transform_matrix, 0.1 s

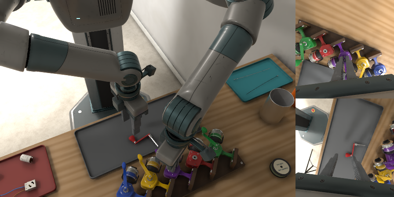R 522 33 78, 0 0 -100, 94 35 0, 50. L 693 120 81, 0 0 -100, 64 -77 0, 9. Camera 985 -37 825, -58 16 -80, 26 97 0
right matrix: -0.346 0.938 -0.002 0.522 0.938 0.346 -0.001 0.033 -0.001 -0.002 -1.000 0.078; gripper: 0.050
left matrix: 0.766 0.643 -0.001 0.693 0.643 -0.766 -0.002 0.120 -0.002 0.001 -1.000 0.081; gripper: 0.009

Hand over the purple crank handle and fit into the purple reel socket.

right matrix: -0.346 0.938 -0.002 0.526 0.938 0.346 -0.002 0.037 -0.001 -0.003 -1.000 0.077; gripper: 0.024
left matrix: 0.766 0.643 -0.002 0.692 0.643 -0.766 -0.003 0.120 -0.004 0.001 -1.000 0.081; gripper: 0.024
